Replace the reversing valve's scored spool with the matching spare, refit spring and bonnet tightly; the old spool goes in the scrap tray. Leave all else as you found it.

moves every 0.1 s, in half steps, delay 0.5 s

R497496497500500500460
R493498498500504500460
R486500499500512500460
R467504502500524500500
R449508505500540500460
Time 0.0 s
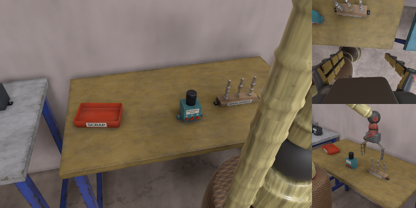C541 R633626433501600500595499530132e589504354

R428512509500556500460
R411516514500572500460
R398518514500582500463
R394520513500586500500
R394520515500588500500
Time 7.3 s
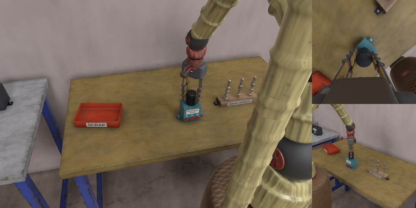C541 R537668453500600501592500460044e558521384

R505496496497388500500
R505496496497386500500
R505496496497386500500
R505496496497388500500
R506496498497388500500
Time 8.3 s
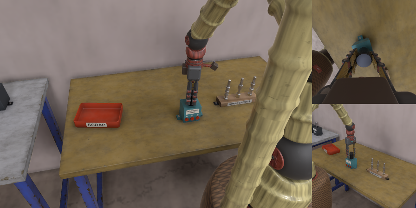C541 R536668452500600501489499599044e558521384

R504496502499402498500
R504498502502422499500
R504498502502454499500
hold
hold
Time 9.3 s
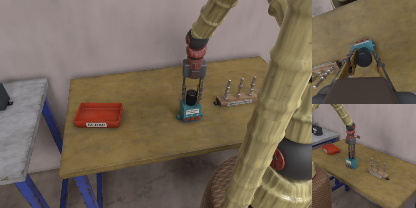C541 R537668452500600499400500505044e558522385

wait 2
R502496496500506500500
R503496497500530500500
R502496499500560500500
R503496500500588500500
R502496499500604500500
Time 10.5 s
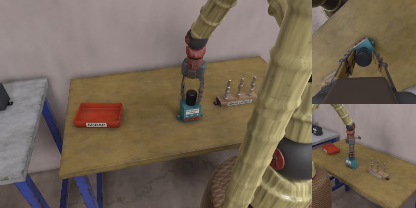C541 R537668453500600500415500553055e558522385

R503498497499612498500
R502496499500612500500
R503496497502612499500
R504496499502614499500
R502498499500614500500
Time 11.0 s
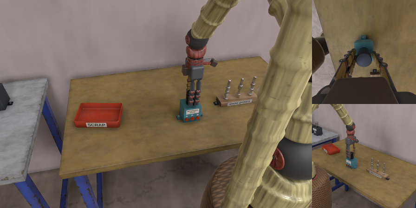C541 R537668452500600500503500600055e558522385

R502498499500612500500
R502496499500612500500
R503496497500612500500
R503496497500614500500
R502498499499614498500
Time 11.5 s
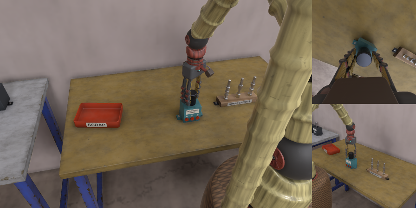C541 R537668452500600500588500548055e558522384

R503498500499612498500
R503496500500612500500
R503496497502612499500
R503496497502612499500
R502496499500614500500
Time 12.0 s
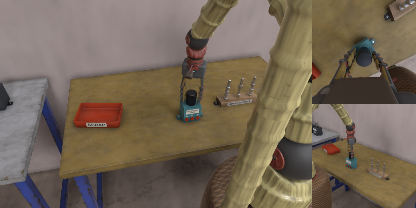C541 R537668452500600500585500448055e558522385

R502496499500614500500
R502498499500610500480
R503498497500596500500
R503496497500578500500
R502496499502544499500
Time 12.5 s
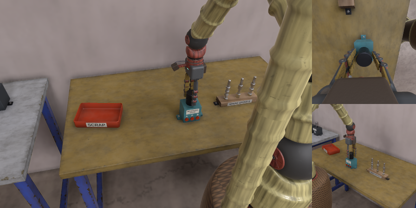C541 R537668452500600500499500400055e558522385

R502498499502510499500
R502498499500472500500
R503498500500440500500
R503498500498412501500
R503498500500394503500
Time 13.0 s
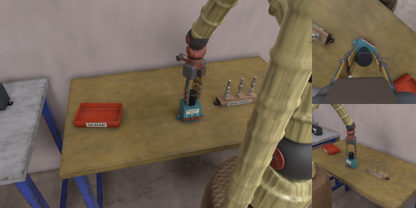C541 R537668452500600500423500436049e558522384

R503498500500388503500
R503498500500388503500
R503498500498386501500
R503498500498386501500
R502498499498386501500
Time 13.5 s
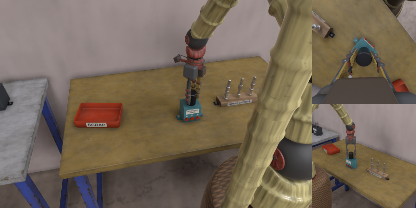C541 R537668452501600500461500408044e558522384

R502498499498388501500
R502498499498388501500
R502498499498386501500
R502498499498386501500
R502498499498388501500
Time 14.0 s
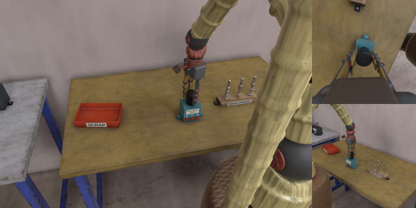C541 R537668452500600501560500420044e558522384

R502498499498388501500
R502498499500386503500
R502498499500386503500
R502498499498388501500
R502498499497388503500
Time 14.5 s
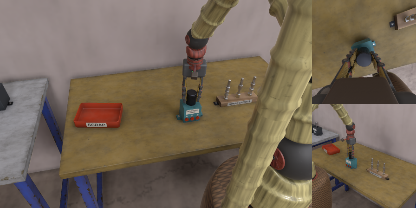C541 R537668452500600500599500511044e558522384

R502498499497386503500
R502498499497386503500
R502498499497388503500
R502498499496388501500
R502498499497386500500
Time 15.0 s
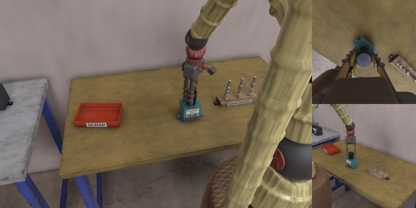C541 R537668452501600501540499591044e558522384

R502498499497386500500
R502498499497390500500
R502498499499404498500
R502498499500422500500
R502498499500454500500
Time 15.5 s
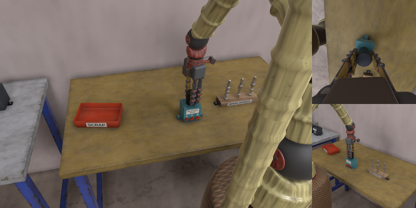C541 R537667452500600501441499581044e558522384

hold
hold
R503498500500500500500
hold
hold
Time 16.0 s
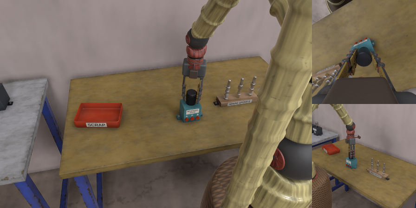C541 R537667452500600500400500508044e558522384

R502498499500500500511
hold
hold
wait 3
R504496499500504500500
R504496499500530500500
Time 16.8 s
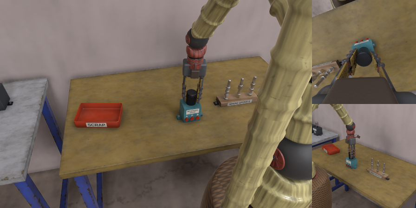C541 R537667452500600500400500506045e558522384

R502496499500562500500
R502496499500588500500
R503498497499604498500
R503498497499610498500
R502498499502612499500
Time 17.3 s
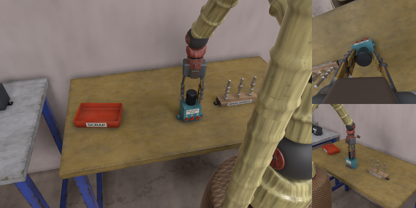C541 R537667452500600500401500514055e558522384

R502496499502614499500
R503496497500614500500
R503496500500612500500
R503498500499612498500
R502498499499612498500
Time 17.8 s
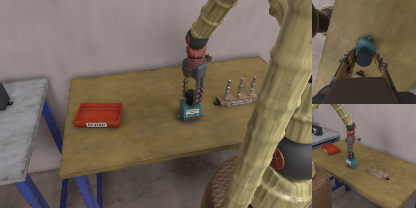C541 R536668452500600500452500588055e558522384

R502498499500614500500
R503496497502614499500
R503496497500612500500
R503496497500612500500
R503496500499612498500
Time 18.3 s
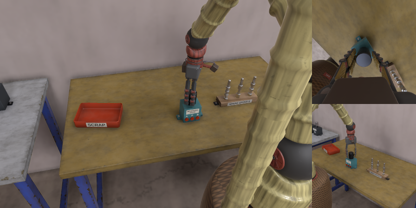C541 R537668452500600500543500590055e558522384

R503496500499612498500
R502498499500614500500
R503498497502614499500
R503496497502612499500
R502496499500612500500
